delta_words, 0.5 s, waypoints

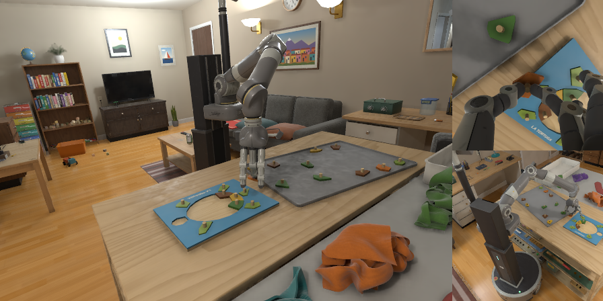R 78 387 881, 0 100 1, -21 1 -98, 6, tips 0 -16 175, 30 94 176, 0 13 178, -30 94 177. Base. Camera 476, -2 32 95, 100 8 0

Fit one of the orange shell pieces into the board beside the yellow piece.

R left 106 down 12 near 66 cw 8 close 6t500509496i500501500m500485494r500500500 B500500500
